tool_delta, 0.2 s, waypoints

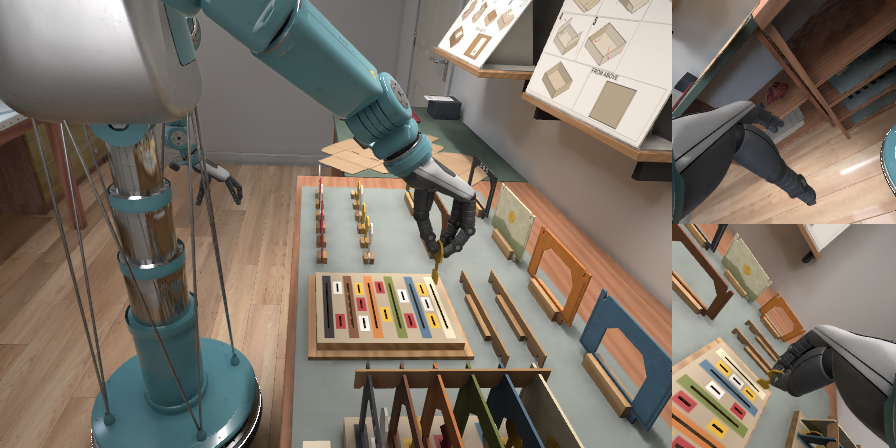R 169 324 530, 5 99 -15, 99 -3 12, 0, tips 15 38 124, 21 53 125, 4 53 126. L -327 599 1178, -1 100 0, -98 -1 -21, 96, tips 15 12 123, 21 -106 124, 4 -106 125. Base. Camera 1317, 3 49 87, 100 -5 0

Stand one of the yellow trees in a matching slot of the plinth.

R490501537500500500499t500503499i500498499m500500500 L500500500501500500500 B500500500
